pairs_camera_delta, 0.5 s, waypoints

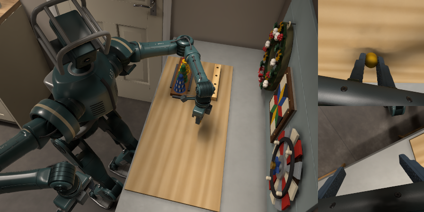R -260 320 873, 0 63 78, 47 -68 55, 110. L 191 64 1256, 0 63 78, 44 -70 57, 23. Base. Camera 1121, 0 -63 -78

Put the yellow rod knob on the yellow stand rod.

R: position x=+0 y=+0 z=+0 | L: position x=-19 y=-189 z=+88 rotation rx=+0.1 ry=-0.5 rz=+0.4 grip=-23 | base forward=+0 left=+0 turn_left=+0.0
